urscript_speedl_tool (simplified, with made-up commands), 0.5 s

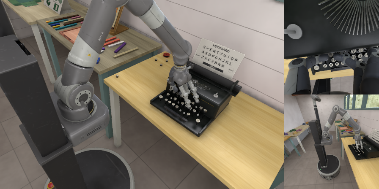R 238 694 792, 14 99 4, 58 -5 -81, 13, tips 0 -21 158, 30 111 167, 0 15 160, -30 111 168. Base. Camera 784, 3 67 74, 100 -5 0

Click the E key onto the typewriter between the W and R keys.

speedl(in_tool([0.001, 0.000, 0.000, -0.01, 0.06, 0.01]), a=5)
rq_move(245)
set_thumb([0.000, 0.013, -0.001])
set_index([0.000, 0.026, -0.022])
set_middle([0.000, -0.008, 0.000])
set_ring([0.000, 0.030, -0.022])
set_base([0.000, 0.000, 0.000])
